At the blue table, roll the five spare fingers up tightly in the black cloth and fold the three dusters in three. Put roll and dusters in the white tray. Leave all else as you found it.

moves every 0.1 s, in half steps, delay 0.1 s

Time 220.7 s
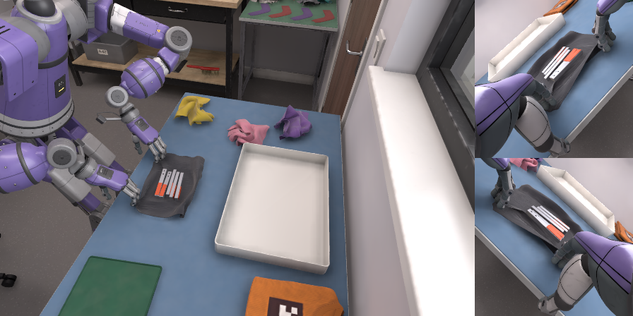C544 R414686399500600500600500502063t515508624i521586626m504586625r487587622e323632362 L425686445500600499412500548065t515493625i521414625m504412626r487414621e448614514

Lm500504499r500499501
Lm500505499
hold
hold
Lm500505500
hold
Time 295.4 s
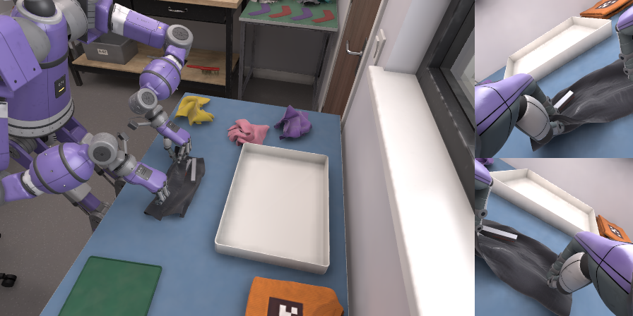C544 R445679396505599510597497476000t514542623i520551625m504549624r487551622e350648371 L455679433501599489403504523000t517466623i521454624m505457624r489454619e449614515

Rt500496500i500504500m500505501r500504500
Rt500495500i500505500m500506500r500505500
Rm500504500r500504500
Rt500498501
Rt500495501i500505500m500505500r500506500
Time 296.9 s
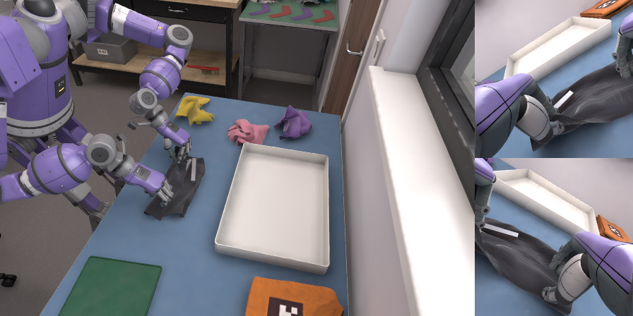C544 R444680396506599509597496476032t515523624i521570625m504571625r487572622e348648371 L455679433501599489403504523000t517466623i521454624m505457624r489454619e449614515

R498504501t500492500i500507500m500507500r500507500
R498504501t500497500i500502500m500502500r500502500
R498504501t500493500i500506500m500506500r500506500
R498504501t500498500i500503500m500503500r500502500
R498504501t500495500i500505500m500505500r500505500
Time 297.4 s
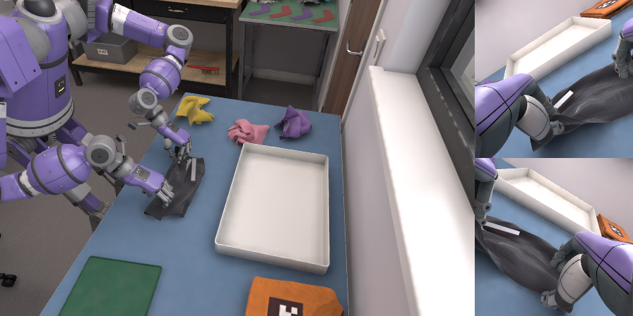C544 R443681396506599509597496476046t515516624i521577625m504577625r487578622e347648371 L455679433501599489403504523000t517466623i521454624m505457624r489454619e449614515

R498504501
hold
hold
hold
R500502500
R500506500
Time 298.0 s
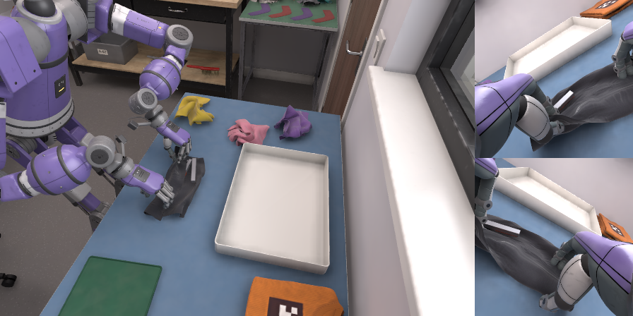C544 R443682396506599509597496476056t514511624i521582625m504582625r487583622e347648371 L455679433501599489403504523000t517466623i521454624m505457624r489454619e449614515

R500510500
R500512500
R500514500
R501514502500498500500
R501512502
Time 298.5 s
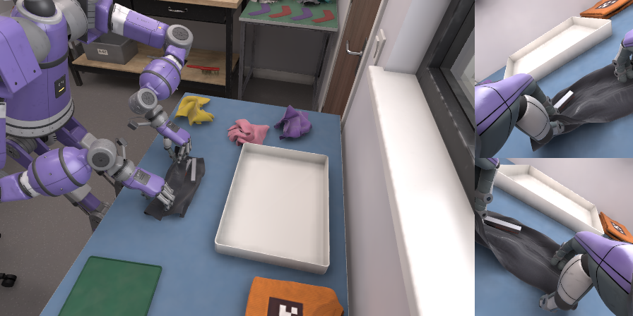C544 R443685396506599509597496476056t514511624i521582625m504582625r487583622e346649372 L455679433501599489403504523000t517466623i521454624m505457624r489454619e449614515

R500508500
hold
hold
Rt500504500i500497500m500498500r500497500
Rt500506500i500495500m500495500r500495500
Rt500506500i500495500r500495500
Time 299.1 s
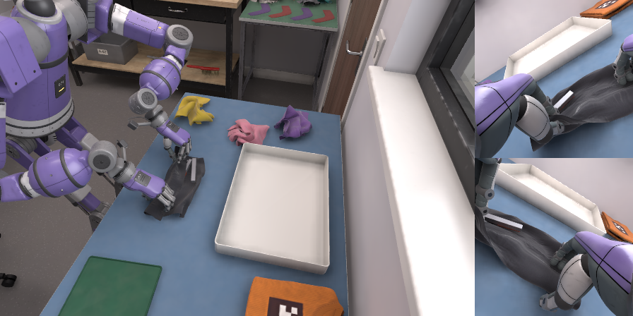C544 R443686397506599509597496477053t515513624i521580625m504581625r487581622e346649372 L455679433501599489403504523000t517466623i521454624m505457624r489454619e449614515

Rt500505500i500495500m500495500r500495500
Rt500504500i500495500m500495500r500495500
Rt500504500i500495500r500495500
Rt500504500i500495500m500495500r500495500
Rt500504500i500495500m500496500r500495500
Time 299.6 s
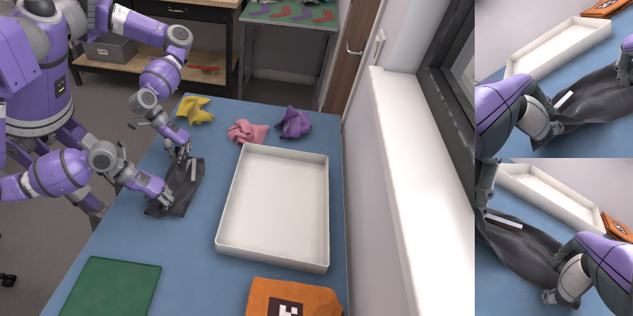C544 R443686397506599509597496477038t515520624i521572625m504575625r487573622e346649372 L455679433501599489403504523000t517466623i521454624m505457624r489454619e449614515

Rt500504500i500495500m500496500r500495500
Rt500504500i500495500m500496500r500495500
Rt500504500i500494500m500496500r500495500
Rt500505500i500493500m500495500r500495500
Rt500506499i500492499m500495500r500495500
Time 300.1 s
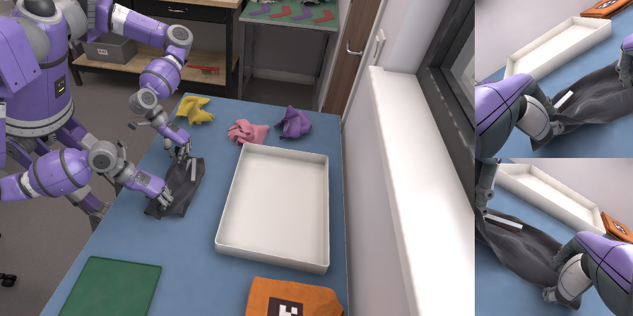C544 R443686397506599509597496477031t515523625i521567626m504569625r487566622e346649372 L455679433501599489403504523000t517466623i521454624m505457624r489454619e449614515

Rt500502499i500496499m500495500r500494500
Rm500495500r500494500
Rm500494500r500494500
Rm500494499r500493499
Rt500503499m500496499r500493499
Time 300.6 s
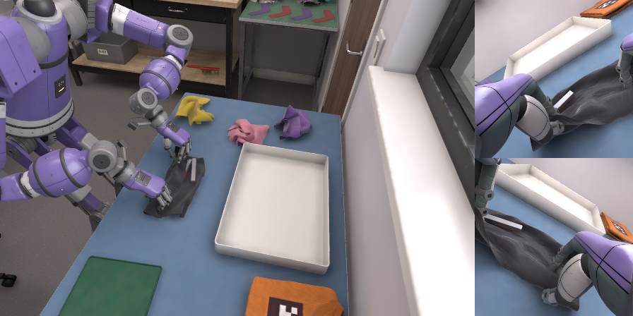C544 R443686396506599509597496477030t515520625i521565626m504565626r487559623e346649372 L455679433501599489403504523000t517466623i521454624m505457624r489454619e449614515

Rt501518496i499490497m500495497r501499499
Rt503533490i499483494m500492496
Rt504543484i499477491m500488495
Rr501495498
Rr501493497
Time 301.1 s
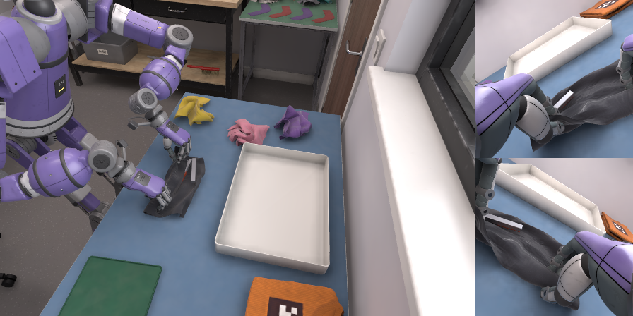C544 R443686397506599509597496477025t518523624i522564626m503562625r487560622e346649372 L455679433501599489403504523000t517466623i521454624m505457624r489454619e449614515

Rt502541483i497476490m501488495
Rt502542482i497474490m501488495
Rm501488495r500495498
Rt501540483
Ri499473489m502487495
